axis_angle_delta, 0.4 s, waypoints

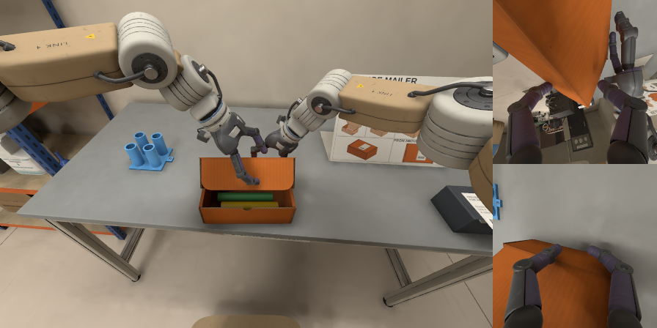R 564 -52 852, 21 42 -88, 7 -91 -42, 40, tips 0 -29 146, 0 28 146. L 443 -31 965, 3 -56 -83, 94 -26 21, 73, tips 0 45 146, 0 -45 146. Base. Head 0 45. Camera 111 0 1299, 71 0 -71, 0 -100 0

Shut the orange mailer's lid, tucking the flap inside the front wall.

right position: 0.0 0.0 0.0; gripper: 4.0; thumb: 0.0 0.0 0.0
left position: 0.9 -0.1 -2.6; rotation: 0.09 -0.97 -0.21 3.8; gripper: 7.3; thumb: 0.0 0.0 0.0; index: 0.0 0.0 0.0
